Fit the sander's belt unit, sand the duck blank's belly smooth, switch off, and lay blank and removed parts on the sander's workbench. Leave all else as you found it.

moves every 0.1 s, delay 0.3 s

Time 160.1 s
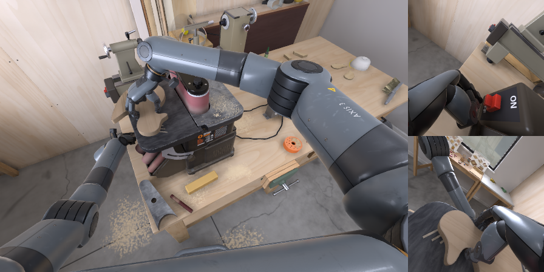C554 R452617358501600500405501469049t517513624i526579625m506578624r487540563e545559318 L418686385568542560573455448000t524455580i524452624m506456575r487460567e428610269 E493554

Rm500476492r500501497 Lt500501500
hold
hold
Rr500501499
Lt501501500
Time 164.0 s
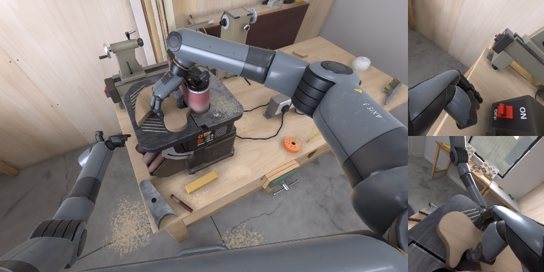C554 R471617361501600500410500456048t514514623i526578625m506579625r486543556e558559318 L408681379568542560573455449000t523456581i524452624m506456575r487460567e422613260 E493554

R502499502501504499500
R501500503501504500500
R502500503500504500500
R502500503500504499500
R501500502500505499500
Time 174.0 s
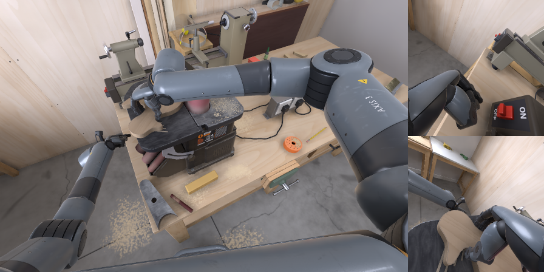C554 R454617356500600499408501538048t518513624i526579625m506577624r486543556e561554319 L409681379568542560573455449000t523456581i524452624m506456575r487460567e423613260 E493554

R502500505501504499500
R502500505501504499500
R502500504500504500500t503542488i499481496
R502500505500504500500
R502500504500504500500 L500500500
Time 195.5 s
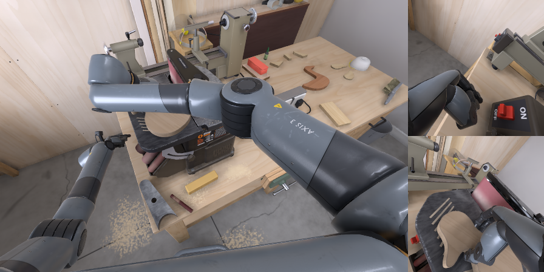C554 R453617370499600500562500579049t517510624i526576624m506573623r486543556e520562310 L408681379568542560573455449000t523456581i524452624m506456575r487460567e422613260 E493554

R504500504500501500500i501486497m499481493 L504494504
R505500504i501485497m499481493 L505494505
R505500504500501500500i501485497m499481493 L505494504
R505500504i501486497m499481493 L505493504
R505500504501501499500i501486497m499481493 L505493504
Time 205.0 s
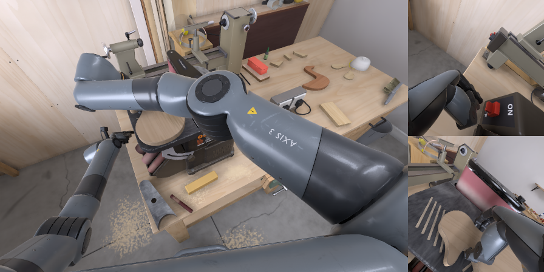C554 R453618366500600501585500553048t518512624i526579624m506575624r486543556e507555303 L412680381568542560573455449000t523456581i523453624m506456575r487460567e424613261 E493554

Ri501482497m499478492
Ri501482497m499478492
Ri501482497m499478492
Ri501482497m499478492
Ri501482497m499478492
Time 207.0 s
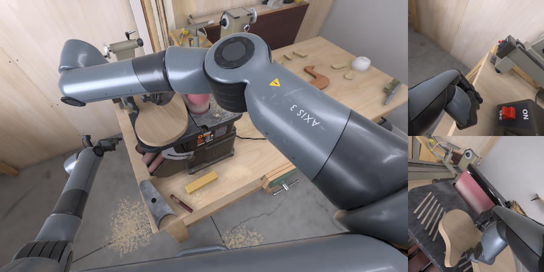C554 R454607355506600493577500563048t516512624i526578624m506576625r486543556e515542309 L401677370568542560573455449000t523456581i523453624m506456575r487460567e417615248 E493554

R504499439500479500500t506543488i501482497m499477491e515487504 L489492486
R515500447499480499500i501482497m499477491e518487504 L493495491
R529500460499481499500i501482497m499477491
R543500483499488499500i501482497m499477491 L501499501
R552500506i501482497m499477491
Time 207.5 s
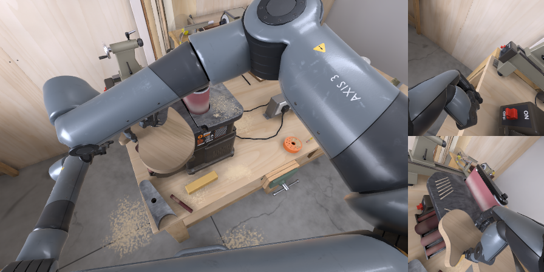C554 R456606327508600496551500586048t516512624i526578624m506576625r486543556e527531313 L395672363568542560573455449000t523456581i523453624m506456575r487460567e413615240 E493554

R555500520499501500500i501482497m499477491e554492505
R555500525499502500500i501482497m499477491e555491500
R554499526499502499500i501482497m499477491e554492495 L500500500
R553499526500502499500i501482497m499477491e553494491 L499500499
R553499526500502499500i501482497m499477491e553501488
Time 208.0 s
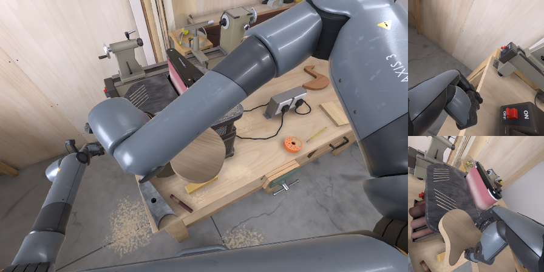C555 R479606321508600497536500593048t517512624i526579624m506576625r486543556e549525316 L394671362568542560573455449000t523456581i523453624m506456575r487460567e412615239 E493554

R553499526500502499500i501482497m499477491e553503484
R554500527500502499500i501482497m499477491
R554499527500502499500i501482497m499477491
R554499526500502499500i501482497m499477491
R554499525500502499500i501482497m499477491e537499472
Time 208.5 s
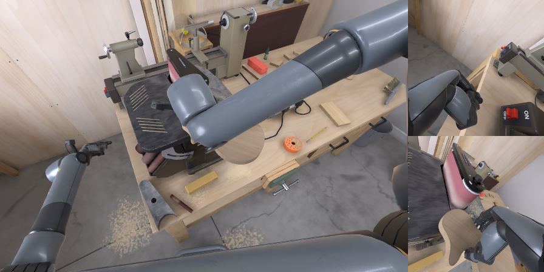C555 R508606335508600496539501592048t517512624i526579624m506576625r486543556e579524311 L394671362568542560573455449000t523456581i523453624m506456575r487460567e412615239 E493554

R553499526501502499500i501482497m499477491e532499472
R553498526501502500500i501482497m499477491e528499471
R554499526500502500500i501482497m499477491
R553499526500502499500i501482497m499477491
R554504523500503499500i501482497m499477491
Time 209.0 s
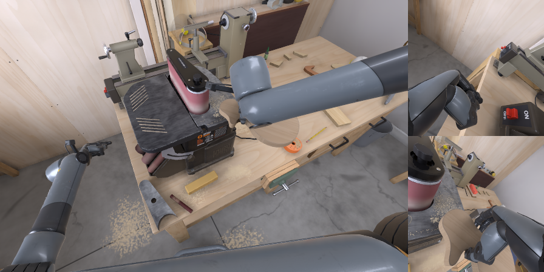C555 R537606349508600496542501591048t517512624i526579624m506576625r486543556e602524296 L394671362568542560573455449000t523456581i523453624m506456575r487460567e412615239 E493554

R554509518i501482497m499477491
R545517506501494500500i501482497m499477491
R531526492501482500500i501482497m499477490
R519535478501474499500i501482497m499477490
R511541469501471499500i501482497m499477490
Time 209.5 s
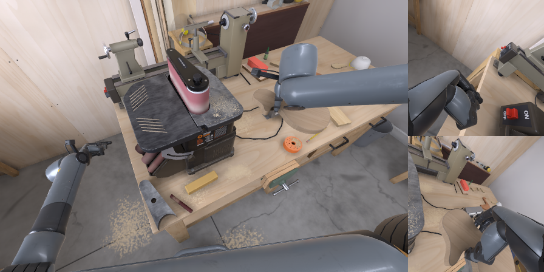C555 R566608362508600495545501589048t517512624i526579624m506576625r486543556e613526282 L394671361568542560573455449000t523456581i523453624m506456575r487460567e412615239 E493554

R505545465501471500500i501482497m499477491
R502547464500471500500i501482497m499477491
R498548467500472500500i501482497m499477491
R494549470500473501500i501482497m499477491e501513505
R487551473499477501500i501482497m499477491e498521516
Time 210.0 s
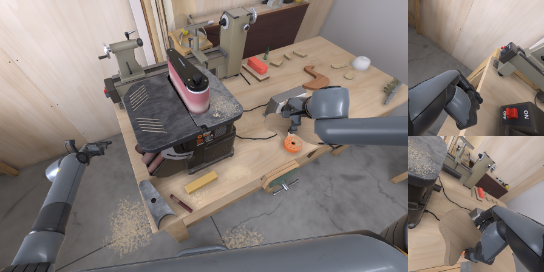C554 R577628351510600500502500600048t517512624i526579624m506576625r486543556e621531268 L394671362568542560573455449000t523456581i523453624m506456575r487460567e412615239 E493554

R480552477499482500500i501482497m499477491e497530521
R474552482500486500500i501482497m499477491e494536525
R471551488500487501500i501482497m499477490
R473547497500489501500i501482497m499477490
R476542507500493500500t504543487i501482497m499477490
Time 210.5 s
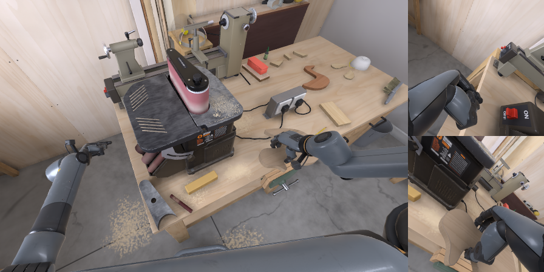C555 R573655336509600504458500591048t517512624i526579624m506576625r486543556e621541271 L394671362568542560573455449000t523456581i523453624m506456575r487460567e412615239 E493554

R480536518i501482497m499477490
R483531525i501482497m499477491
R487528524i501482497m499477491e480529516
R489524520i501482497m499477491e482526511
R493519512i501482497m499477490e488522504
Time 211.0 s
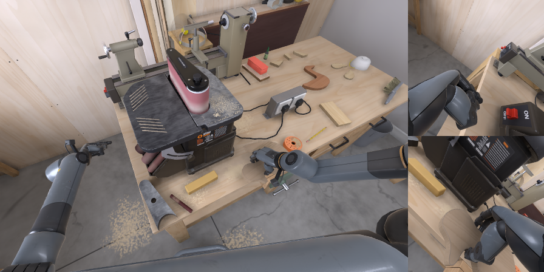C555 R560680337508600505444500583048t517512624i526579624m506576625r486543556e614563283 L394671362568542560573455449000t523456581i523453624m506456575r487460567e412615239 E493554

R498515504i501482497m499477490e493517499
R501510500i501482497m499477490e497511497 L501499500
R501507499i501482497m499477491e498508497
R500504500t504543488i501482497m499477491e498505499 L500500500
Ri501482497m499477491e499502500
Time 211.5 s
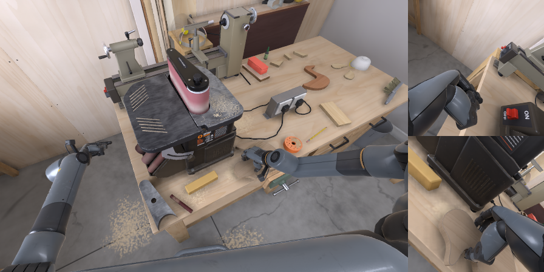C555 R555693346508600505444500583048t517512624i526579624m506576625r486543556e607576287 L394671361568542560573455449000t523456581i523453624m506456575r487460567e412615239 E493554

R500501500i501482497m499477491 L499500500
Ri501482497m499477491
Ri501482497m499477491
R500502500i501482497m499477491
R500503500i501482497m499477491
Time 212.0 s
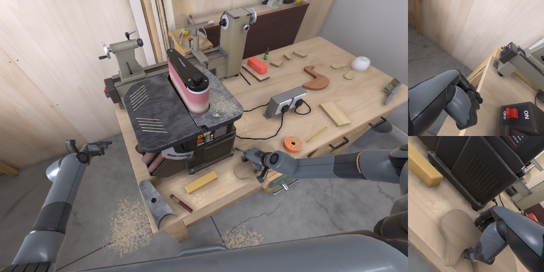C554 R555695346508600505444500583048t517512624i526578624m506576624r486543556e606579286 L394671362568542560573455449000t523456581i523453624m506456575r487460567e412615240 E493554

R500504500t504543488i501482497m499477491
Ri501482497m499477491
Ri501483497m499477491
R500504500500499500500i501483497m499477491
Ri501483497m499477491
Ri501483497m499477491
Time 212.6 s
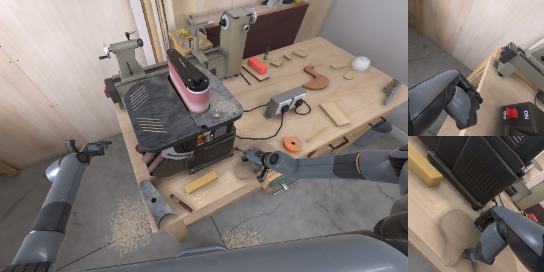C554 R555695347508600506444500583048t517512624i526578624m506575624r486543556e606579287 L394671362568542560573455449000t523456581i523453624m506456575r487460567e412615240 E493554

Rt503538491i500484498m500479492
Rt501518498i501493499m499490497
Rt500499500i500501500m500500501
Rm500501500
Rt500499500i500502500m500502500
Rt500499500i500502500m500502500
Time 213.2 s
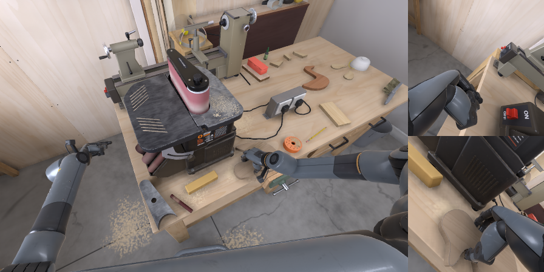C554 R555695347508600506444499583049t517511624i526578624m506575624r486543556e606580286 L394671362568542560573455449000t523456581i523453624m506456575r487460567e412615240 E493554

R501502499t500498500i500505500m500504500
Rt500494499i501511500m500509500r500498504
Rt500490499i502519500m500514500r500497506
Rt500492500i502521499m500512500r500498508
Rt500496500i502517498
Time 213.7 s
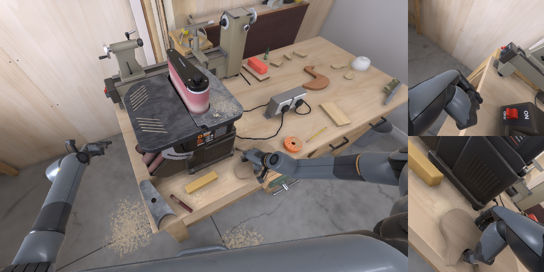C554 R555696346508600506444499583056t517507624i527581624m506579625r486543556e606580286 L394671362568542560573455449000t523456581i523453624m506456575r487460567e412615240 E493554

Rt500500501i501508499r500500505
Rt500502500i500495501m500503500
R499500500e500501499
Ri499491501m500501500e502506493
Re504511486
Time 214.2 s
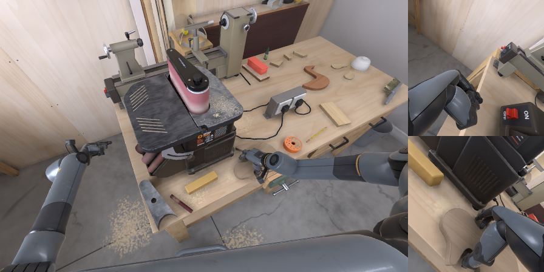C554 R555696346508600506444499583083t517499624i529605623m506592625r487540565e606580285 L394671362568542560573455449000t523456581i523453624m506456575r487460567e412615240 E493554

Ri500495500e505512482
Re503512484
R502501499i500496500e502511485
Re502511485
Ri500497501e501512484
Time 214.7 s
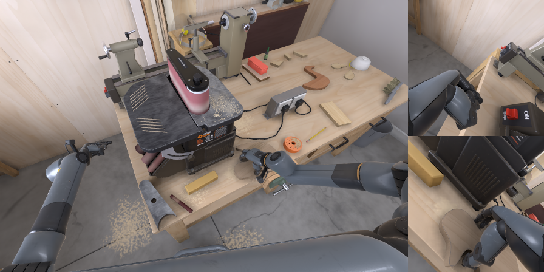C554 R555696346507600506444500583077t517501623i528595624m506593625r487540567e608584280 L394671362568542560573455449000t523456581i523453624m506456575r487460567e412615239 E493554

Re500513484
Re499513484
R500499500e499511487
R500493500e502501493
R500485500i500499500e507490500
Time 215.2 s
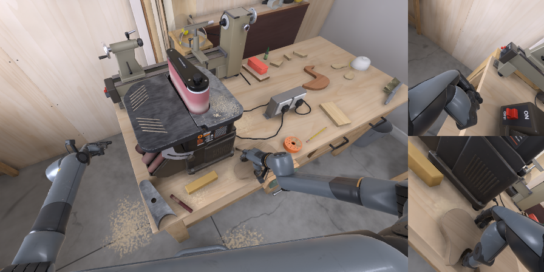C554 R555696346507600506444499583076t517501623i528593625m506593625r487540567e608590272 L394671362568542560573455449000t523456581i523453624m506456575r487460567e412615240 E493554

R501476501i500501500e511482503
R501470501502500502500
R503470499508500508500i500502499
R506472498515499514500
R510474496519498517500i500501500
